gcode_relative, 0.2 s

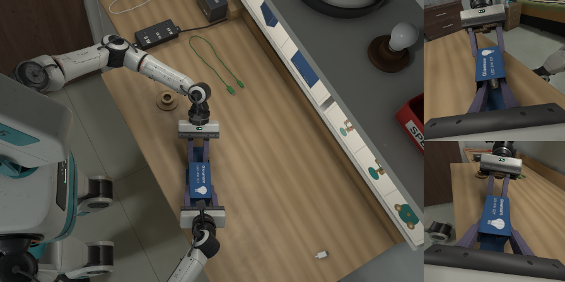R 504 4 28, 5 76 -65, 100 -6 0, 68. L 504 74 18, -4 -76 -65, -100 6 -1, 33. Base. Camera 374 -364 1373, 13 37 -92, 99 -9 10

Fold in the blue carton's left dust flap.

T1 G91 G1 X0.0 Y0.0 Z0.0 A0.0 B0.0 C0.0 S61.6
T2 G91 G1 X4.3 Y10.1 Z19.0 A-4.3 B0.0 C-0.1 S36.4
